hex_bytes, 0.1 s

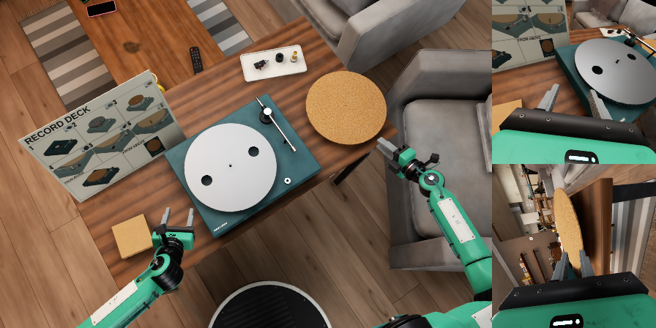R 462 1175 433, -52 38 77, 23 92 -31, 22. L -195 1110 188, 3 56 83, 100 0 -4, 60. Base. Camera 1247, 0 96 29, 100 0 0

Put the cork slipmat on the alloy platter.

80C811805800800800CD87F7808800800800800751800800800
